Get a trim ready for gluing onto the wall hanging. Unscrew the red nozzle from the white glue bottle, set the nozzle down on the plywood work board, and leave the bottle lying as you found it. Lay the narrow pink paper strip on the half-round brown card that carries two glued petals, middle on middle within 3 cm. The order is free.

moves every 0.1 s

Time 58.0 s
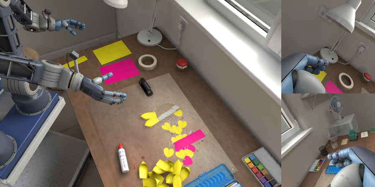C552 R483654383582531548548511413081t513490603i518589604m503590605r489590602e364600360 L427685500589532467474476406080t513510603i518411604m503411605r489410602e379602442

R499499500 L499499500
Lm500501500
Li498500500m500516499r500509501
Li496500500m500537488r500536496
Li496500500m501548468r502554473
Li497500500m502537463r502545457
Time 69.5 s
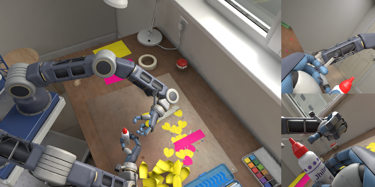C552 R488732374450498587586493550024t513519604i517556606m503556605r489556602e438674323 L497716377404509475475499597022t513485590i514437591m505463562r491466555e466675431

R500498501
hold
hold
L500499500
hold
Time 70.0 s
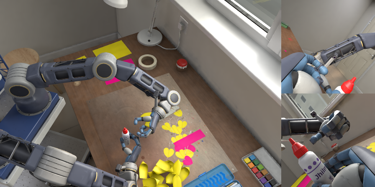C552 R488731375450497586586493550024t513519604i517556606m503556605r489556602e438675323 L498716376403509476475500597022t513485590i514437591m505463562r491466555e466678429

L495499499
R499499500 L488500498
L485501498
L485501497
L486501497
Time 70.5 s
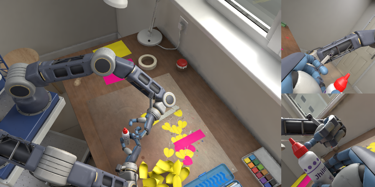C552 R488731375450497586586493550024t513519604i517556606m503556605r489556602e438675323 L491717375403509475475500597022t513485590i514437591m505463562r491466555e465672431

L487500498
L488500498
L488500497
L491500498
hold
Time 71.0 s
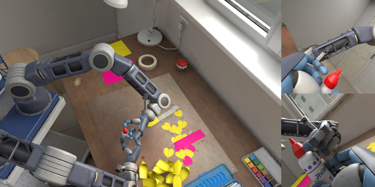C552 R488731374450497586586493550024t513519604i517556606m503556605r489556602e438675323 L486717374403509475475500597022t513485590i514437591m505463562r491466555e464668432

hold
L499499500
hold
Lt501496500i501505500
L498499500
Li500505500
L498499500t500497500i500505500
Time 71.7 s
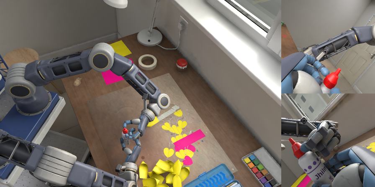C552 R488731374450497586586493550024t513519604i517556606m503556605r489556602e438675323 L486717374403509475475500597016t514481590i514442592m505463562r491466555e464667432

L498499500i500505500
Rt499520494r501497499 L497499500t500498500i501505500
Lt500497500i500505500
Lt501497500i501505500
Lt501496500i500499500
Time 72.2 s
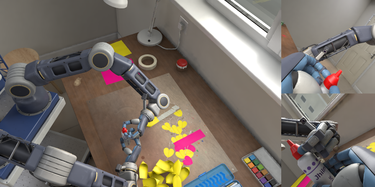C552 R488731375450497586586493550024t512519604i517556606m503556605r490556602e438675323 L485717374403509475475500597010t514478591i515447592m505463562r491466555e464667433

Lt500497499i501504498
Lt500490496i502511494m500500498r500500498
Lt501484492i503518489m500500497
Lt502482491i504518488r500500498
Rt501521494r500497499 Lt502481490i503519488m500500497r500500498
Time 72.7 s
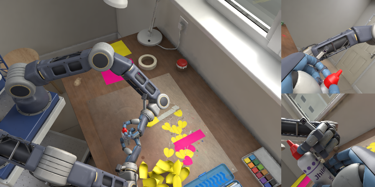C552 R488731374450497586586493550024t512519604i517556606m503556605r490556602e438675323 L485718374403509475475500597007t514476590i516448592m505463559r491466553e464667433

Li503519488r500500498
Lm500500497r500500498
Lr500500498
hold
Li504520487m500500498r500500498
hold
Rt502521494 Lm500500498r500499498
L498498500
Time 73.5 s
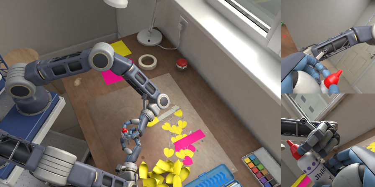C552 R488731375450497586586493550024t512519604i517555606m503556605r490556602e438675323 L485717374403509475475500597007t514475591i515448592m505463554r491465549e464667433

hold
Lm500499499r500499499
hold
hold
Lm499504502
hold
hold
Rt503521494m500496499 Lm500503502
Lm500503502
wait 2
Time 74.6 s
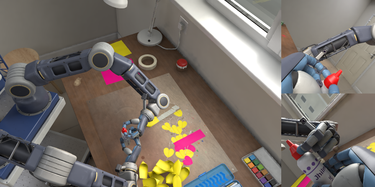C552 R488731374450497586586492550025t512518604i518556606m503556605r490556602e438675323 L485717374403509475475500597004t514475591i515448592m504469557r491464547e464667433

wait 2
Rt501511498i500494499m500498500r500499500
Rt499500500i500499500m500499500r500499500
Rt500498500i500502500m500502500r500502500
Rt500496500i500504500m500504500r500503500
Rt500491499i500513499m500511499r500510500
Rt501479499i500523499m500522499r500517501
Rt501477499i500529498m500527499r500524501
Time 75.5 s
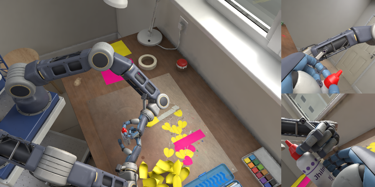C552 R488731374450497587586493550056t512504604i518573606m503572605r490569603e438675323 L485717374403509475475500597004t514476591i515448592m504469557r491464547e464667433

Rt501484499m500522500
Rt500491499m500513500r500513499
R497499502499499500500t500496499r500509499
R493500507498497499500t500497500
R489500511497495499500
